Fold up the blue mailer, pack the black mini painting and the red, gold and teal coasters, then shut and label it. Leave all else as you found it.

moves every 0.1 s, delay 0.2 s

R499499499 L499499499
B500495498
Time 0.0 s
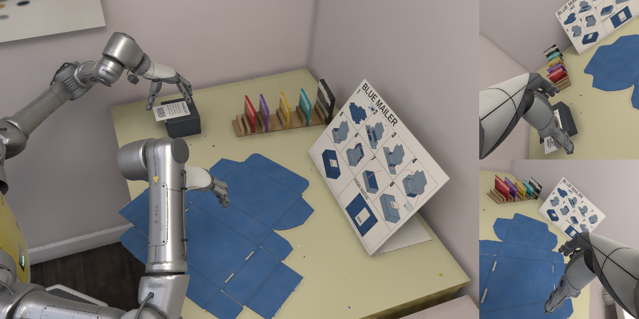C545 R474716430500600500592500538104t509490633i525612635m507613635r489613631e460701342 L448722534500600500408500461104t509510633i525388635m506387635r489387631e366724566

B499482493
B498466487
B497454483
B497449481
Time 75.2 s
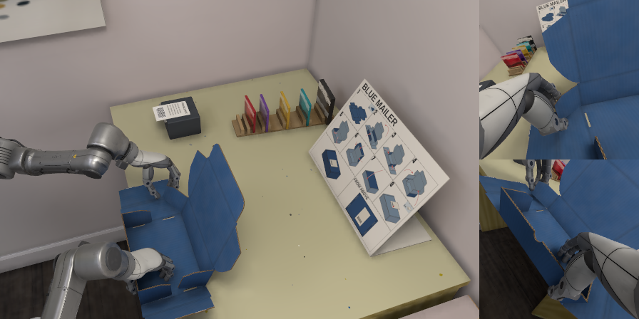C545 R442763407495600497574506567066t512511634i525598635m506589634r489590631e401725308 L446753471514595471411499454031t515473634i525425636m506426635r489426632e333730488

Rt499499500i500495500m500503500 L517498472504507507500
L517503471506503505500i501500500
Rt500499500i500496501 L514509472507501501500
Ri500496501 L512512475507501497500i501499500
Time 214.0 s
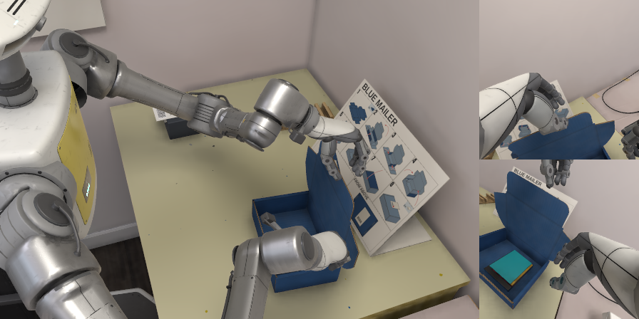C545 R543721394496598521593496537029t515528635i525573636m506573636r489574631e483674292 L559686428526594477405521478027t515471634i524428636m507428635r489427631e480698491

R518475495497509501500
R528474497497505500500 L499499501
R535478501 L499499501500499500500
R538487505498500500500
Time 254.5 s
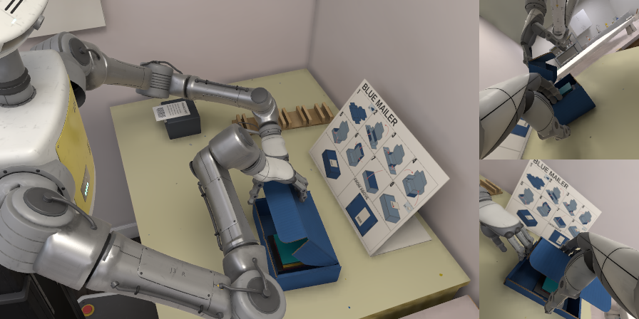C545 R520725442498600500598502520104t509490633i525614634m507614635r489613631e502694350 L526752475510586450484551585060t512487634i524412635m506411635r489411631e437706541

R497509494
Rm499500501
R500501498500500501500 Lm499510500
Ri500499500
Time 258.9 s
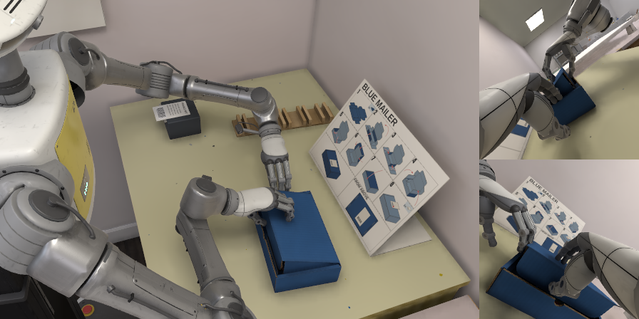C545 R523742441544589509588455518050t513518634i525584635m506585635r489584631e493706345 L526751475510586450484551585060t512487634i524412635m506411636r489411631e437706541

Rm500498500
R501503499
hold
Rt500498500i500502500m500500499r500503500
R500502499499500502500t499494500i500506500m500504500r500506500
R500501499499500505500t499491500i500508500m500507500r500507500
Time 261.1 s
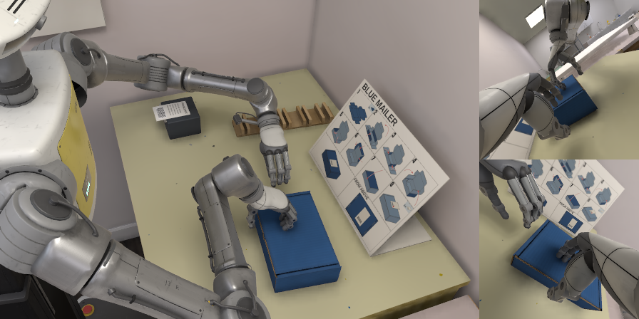C545 R519746440492600498598508520064t512511634i525592635m506590635r489590631e497702346 L525744481511588453479548585049t513484634i525416635m507421635r489415631e433702547

R501502499t501514499i500492500m500496500 L497486508501482501500t501496500r500503500e477489516
R500502499t501522497i499488499m500493499r500494500 L497487506501481500500i500501500m500501500e477487516
R501501499t502530493i499481498m500489498r500493500 L497488506501481500500t501486497i499505499m500503499e478488514
R501498499t502531490i499478496m500486497r500491500 L498488505501481500500t500499500i500501500m500499500
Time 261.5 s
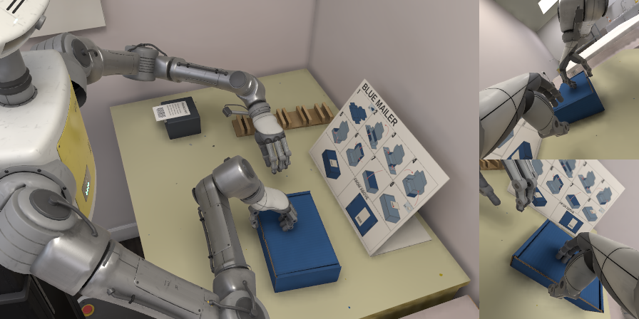C545 R520747440492600498598508520047t514523633i525586635m506586635r489589631e497702346 L524738485521589459459546579041t514478634i525420635m507422635r489420631e423697554

R504490500t502525492i499481496m500486498 L498490503501485500500
R507483501t496481506i501507502m500501502 L498492501500490500500m500498501
R507478501 L499495500500494500500
R505476500t495473507
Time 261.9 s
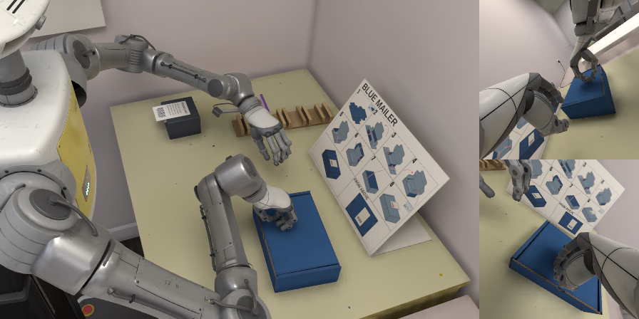C545 R521744440492600498598509520000t520552625i523564632m506571633r489580632e497701347 L524734488528589465444545569038t514476634i525422635m507421635r489421631e417694558

R503478499e508487502
R501482499
R500489499
hold
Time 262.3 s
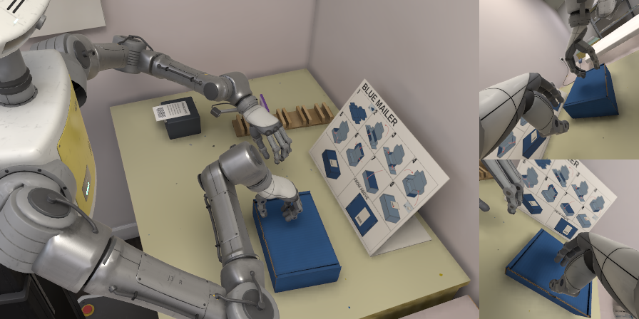C545 R523735441492600498598509520039t514523634i525579635m506579635r489580632e501696348 L524734488530589466441545567039t514477634i525421635m507421636r489421631e416694558

hold
L499499499
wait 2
R498499499
L498498498
R498499498
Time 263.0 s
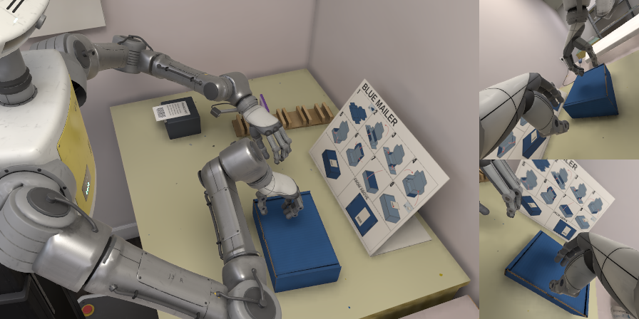C545 R523734441492600498598509520040t514523634i525579635m506579635r489580632e501695348 L524734488530589466441545567039t514477634i525421635m507421636r489421631e415694558

L499499499
hold
hold
Le500508496
L499499498e496525486
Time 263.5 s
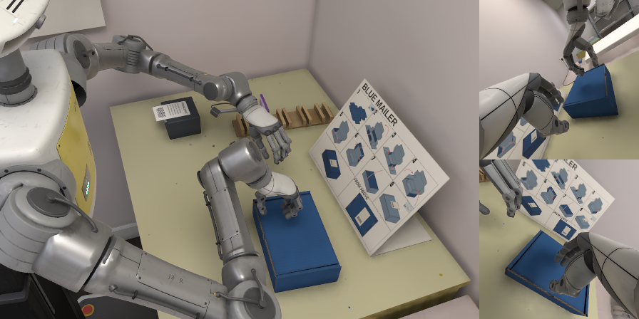C545 R523734441492600498598509520040t514523634i525579635m506579635r489580632e501696348 L524734488530589466441545567039t514477634i525421635m507421636r489421631e415694558

Le494539475
Le494543468
L499499499e497542464
Le500541461
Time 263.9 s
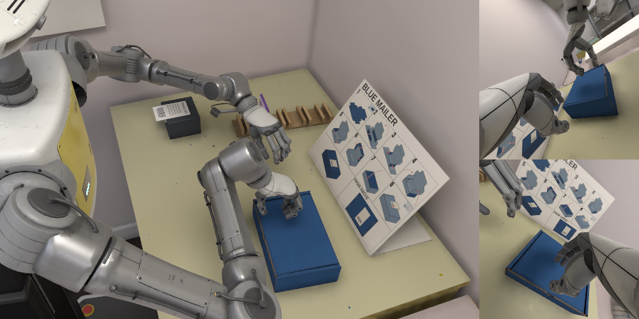C545 R523734441492600498598509520040t514523634i525579635m506579635r489580632e501696348 L524733488530589466441545567039t514477634i525421635m507421636r489421631e413707549

Le503539458
Le506536455
Le510532453
Le512528452
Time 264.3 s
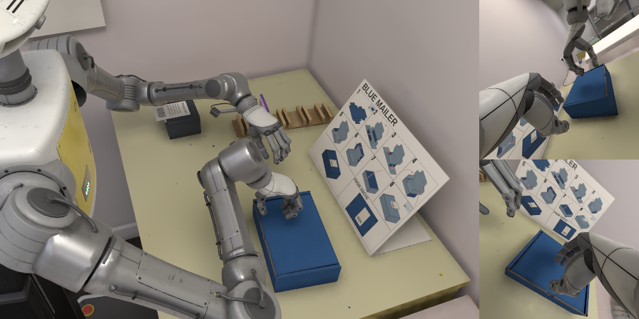C545 R523734440491600498598509520040t514523634i525579635m506579635r489580632e501696348 L524734488530589465441546567039t514477634i525421635m507421636r489421631e412720537

Le511518465
hold
hold
R499499500
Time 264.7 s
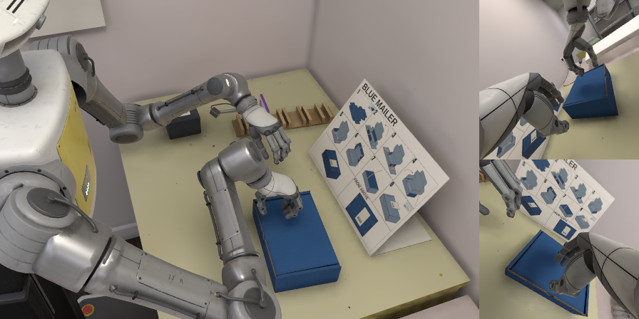C545 R523734440491600498598509520040t514523634i525579635m506579635r489580632e501696348 L524734488530589465441546567039t514477634i525421635m507421636r489421631e415732518

hold
B499499501
B492496510
B480488528
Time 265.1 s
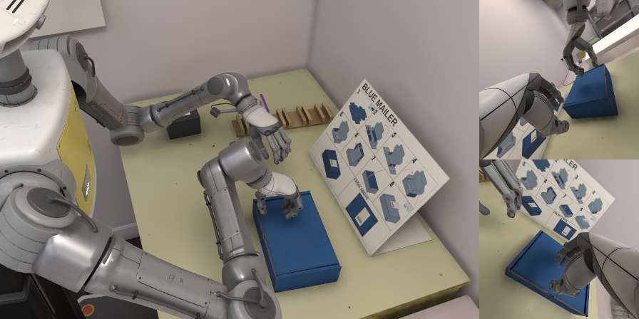C545 R523734441492600498598509520040t514523634i525579635m506579635r489580632e501696348 L524734488530589466441545567039t514477634i525421635m507421636r489421631e415731518

L497497499500500499500 B467480546
B458474558
L495496496 B454473561
B458474557
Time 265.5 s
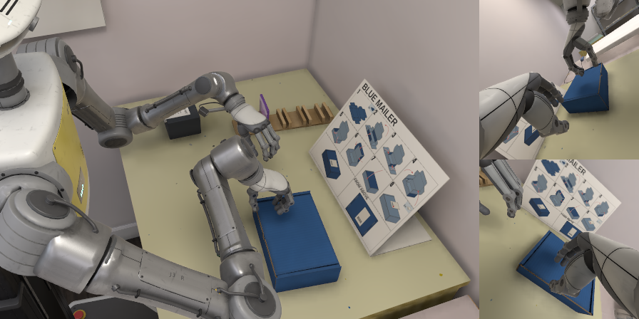C545 R512734446491600497595509529040t514523634i525579635m506579635r489580632e497696352 L508734493533589468435545561039t514477634i525421635m507421636r489421631e392731511

L503502500 B467480546
B480488528
hold
hold
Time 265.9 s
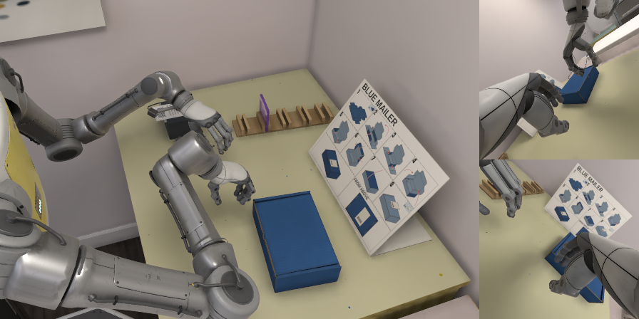C545 R490733450493600496590508543040t514523634i525579635m506579635r489580632e492695356 L480733496538589474427546551039t514477634i525421635m507421636r489421631e367731500

hold
hold
hold
hold
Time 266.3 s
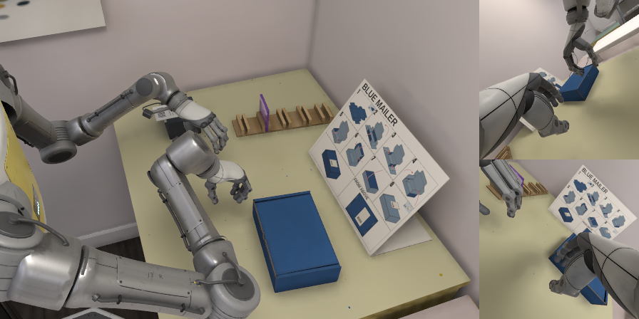C545 R491734452492600496590509543040t514523634i525579635m506579635r489580632e492696356 L480734498537589474426546550039t514477634i525421635m507421636r489421631e367731500

hold
hold
hold
hold
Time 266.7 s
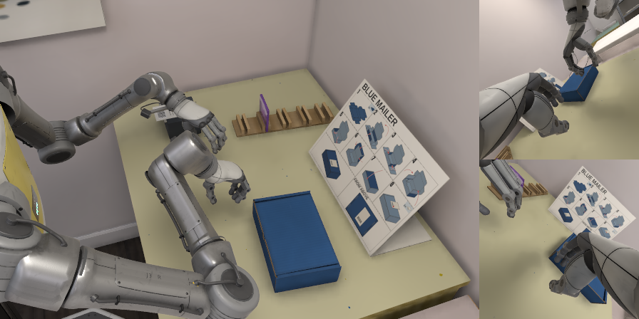C545 R490734451492600496590509543040t514523634i525579635m506579635r489580632e492696356 L479733497538589474426546550039t514477634i525421635m507421636r489421631e367731500

R504499494500497500500t500502500i500498500m500499500r500498500 L492499504500498499500t500498500m500502500r500501500
R512499488500493500500t501506500i500495500m500495500r500495500 L484500510499496498500t501495500i500504500m500505500r500504500
R522498481501489500500t501509500i500492500m500492500r500492500 L474502519499492496500
R529498475501485500500t502510500i500490500m500489500r500490500 L465503526498489494500i500504500r500504500
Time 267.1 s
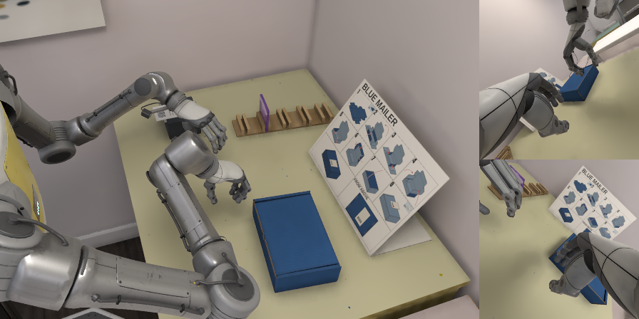C545 R492734450492600496588509546038t514523634i525578635m506578635r489579632e493694353 L478734499539589475426546549038t514476634i525421635m507422636r489421631e363732499

R534499470501482499500t500507498i500495499m500498499r500494500 L458503530498488493500t500496499i499501500e458505482
R537499468501480499500t500499500i500499500m500499500r500499500 L456504533498487493500t501490498i499504499m500503499e458504480
R539498467502480500500t500500501i500498500m500498500r500498500 L455504534497487493500t500501500i500499500m500500499e460502479
R539498468502480500500t500500501 L455505534497487493500i500501501m500499500e463501479
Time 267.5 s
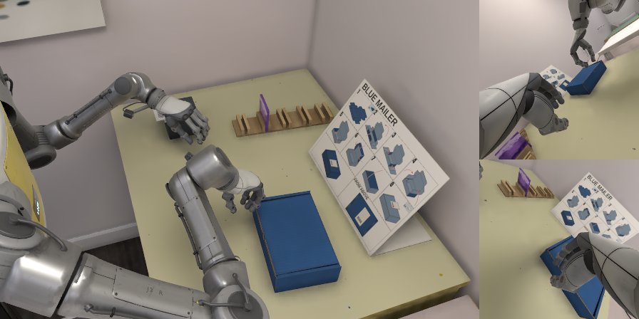C545 R504734440494600495576508565019t516534633i525568635m506570635r489569632e497687334 L463735511550584479424554536029t515471634i525425635m507426635r489426631e345734493

R538499468501480500500t500503500 L456505534498486493500t499506501
R538499468501480500500t501513496i499492498m500496499 L457505533498486493500
R538498468501480500500t500501500i500499500m500499500 L460506532498485493500
R539498468501480499500t500505499i500497499m500498499e503467480 L463508530499484493500
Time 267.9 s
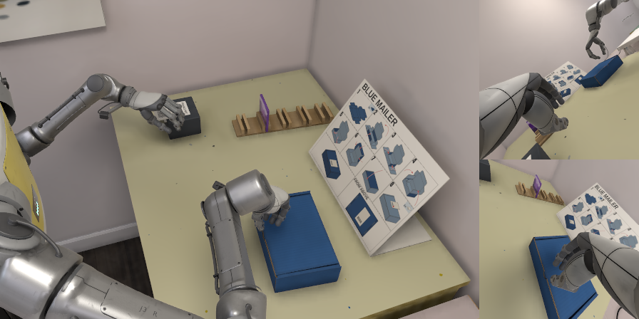C545 R518733428496600495557507582018t516533634i525567635m506567635r489568632e498679321 L448736524560578486424562520029t515472634i525426636m507426635r489426631e334734486

R538498469501480499500t499495502i501504501m500501501 L468511528500483494500
R538498468501480500500 L472513526501481494500
R538498468501480500500t499496501i500503501 L475513525501481494500e504508468
R537499469501480500500 L476513524501481494500e506507471
